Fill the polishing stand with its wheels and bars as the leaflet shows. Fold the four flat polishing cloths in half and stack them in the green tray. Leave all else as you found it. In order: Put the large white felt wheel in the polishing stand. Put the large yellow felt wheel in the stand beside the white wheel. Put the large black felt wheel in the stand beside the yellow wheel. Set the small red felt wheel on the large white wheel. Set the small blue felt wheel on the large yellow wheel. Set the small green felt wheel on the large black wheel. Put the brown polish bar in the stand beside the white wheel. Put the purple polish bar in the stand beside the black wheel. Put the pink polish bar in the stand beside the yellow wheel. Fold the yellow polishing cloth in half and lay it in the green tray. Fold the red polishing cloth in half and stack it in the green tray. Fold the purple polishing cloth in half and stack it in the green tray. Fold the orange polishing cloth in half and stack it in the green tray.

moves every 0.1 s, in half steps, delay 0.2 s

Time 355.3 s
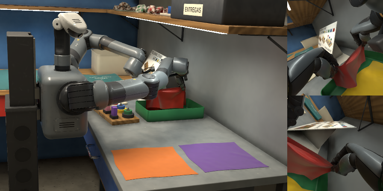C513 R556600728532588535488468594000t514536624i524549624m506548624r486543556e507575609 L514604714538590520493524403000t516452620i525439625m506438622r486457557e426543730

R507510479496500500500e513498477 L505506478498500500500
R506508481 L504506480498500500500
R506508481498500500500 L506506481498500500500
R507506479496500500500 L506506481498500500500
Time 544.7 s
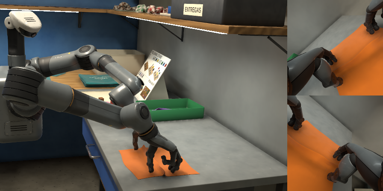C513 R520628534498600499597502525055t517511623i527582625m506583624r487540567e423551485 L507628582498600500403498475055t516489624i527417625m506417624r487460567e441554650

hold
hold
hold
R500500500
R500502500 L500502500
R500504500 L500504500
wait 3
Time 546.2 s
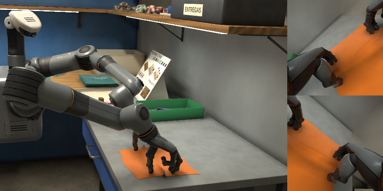C513 R520629534499600499597502525056t517511623i527583625m506583624r487540567e423551485 L507629582498600500403498475055t516489623i527417624m506418624r487460567e441555650

L500506500
Lm500499501
hold
Rm500500501
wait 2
L498508500
R496508500 L496506500m500499501
R492508499 L494506499
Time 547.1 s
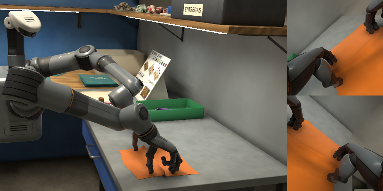C513 R520629534499600499597501526055t517511623i527582625m506583624r487540567e423551485 L507629582499600500403499475055t516489623i527418624m506418624r487460567e441555650

R490508499 L492506499
R488508497 L490506499m500501501
R488510497 L488506497m500503501
R486508496m500495500 L486506496
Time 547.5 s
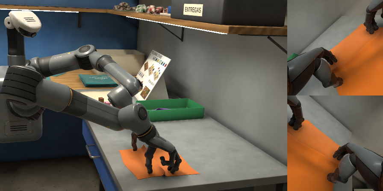C513 R519629534499600499597501526057t517511623i527582625m506586625r487540567e422550485 L506628581499600500403499475057t516489623i527418624m506414625r487460567e441554650

R484508496m500493500 L484508496m500507500
R486508496m500491500 L484508496m500508499
R488508499m500490499 L486506496m500509499
R490510499m500489499 L488506497m500510499
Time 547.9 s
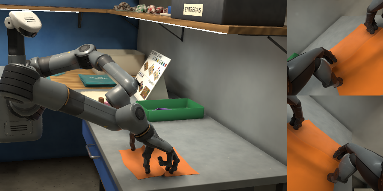C513 R517629533500600499597501526058t517511623i527582625m506588625r487540567e420549485 L504628581500600500403500474058t516489623i527418624m506412626r487460567e441553651

R492508497m500490499 Lm500509499
R492508497m500491499 L494506497m500508499
Rm500492499
hold
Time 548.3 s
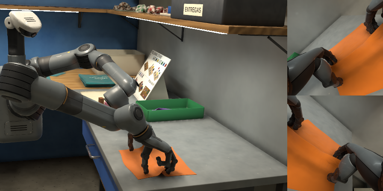C513 R516629533499600499597501526055t517511623i527582625m506582625r487540567e419549485 L503629581499600500403499474054t516489623i527418624m506419625r487460567e441553651

Rm500495500 L496504498m500503500
Lm500502500
R498506500500500502500t500505500i500495500m500499500 Lt500495500i500505500m500506500
R500506500500500500500m500500501 L500502496500500498500m500505500
R502504500502500500500t500505500i500495500m500501500 L502502496t500495500i500505500m500500501
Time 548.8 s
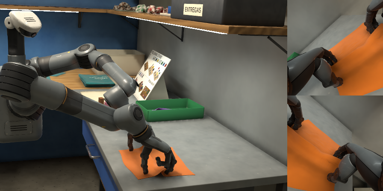C513 R515629533499600499597501526054t517511623i527583625m506580624r487540567e419548485 L503629581499600500403499474054t516489624i527418624m506420624r487460567e441553651

R502504500t500505500i500495500 L502502498t500496500i500505500m500497500
R506504501i500495500 L504502500t500496500i500505500
R506504501t500505500i500495500 L508502501t500496500i500505500
R508504503i500495500 L508502503t500496500i500505500
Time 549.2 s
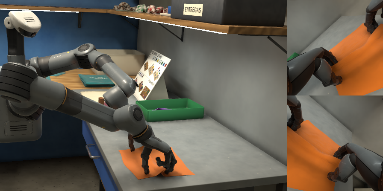C513 R515629533499600500597500526048t516514624i526577625m506580624r487540567e419549485 L503629580500600500403500475044t516483624i526424625m506422624r487460567e441553650

Ri500495500 L506502503t500496500i500504500
R506504501t501505500i500495500 L506502503t500496500i500504500
R508504501i500495500 L506502501t500496500i500504500
Rt501505500i499495500 L506502501t500495500i500504500
